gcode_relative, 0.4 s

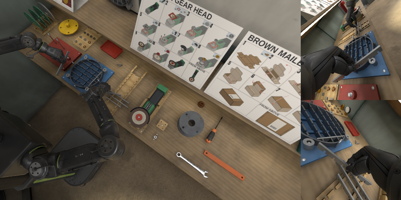R 522 -109 78, 1 1 -100, 93 38 1, 0, tips 12 33 104, 20 44 106, 5 44 105, -8 35 47, -18 35 43. L 515 224 119, 3 -7 -100, -40 91 -7, 0, tips 13 -33 104, 20 -43 105, 5 -44 105, -8 -36 47, -18 -35 43. Base. Camera 350 -560 1013, 29 18 -94, 57 -82 2

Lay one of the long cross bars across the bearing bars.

T1 G91 G1 X42.0 Y48.8 Z16.3 A0.6 B-0.6 C16.9 S0.0
T2 G91 G1 X0.0 Y0.0 Z0.0 A0.0 B0.0 C0.0 S0.6
